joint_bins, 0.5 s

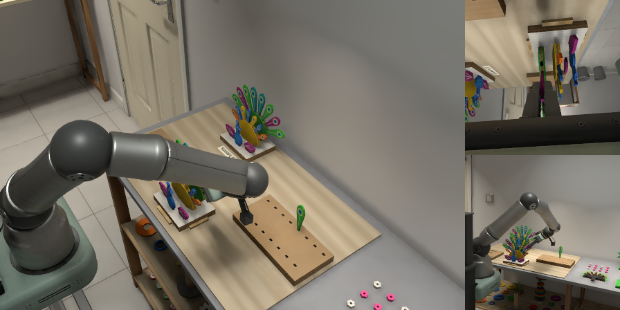R joints 74 40 50 105 13 70 -122, 446 -141 148, 1 73 -68, -100 1 -1, 5. Torso joints 463. Camera 12 -855 971, 43 62 -65, 82 -58 0

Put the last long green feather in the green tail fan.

128 128 128 125 128 132 129 41 128
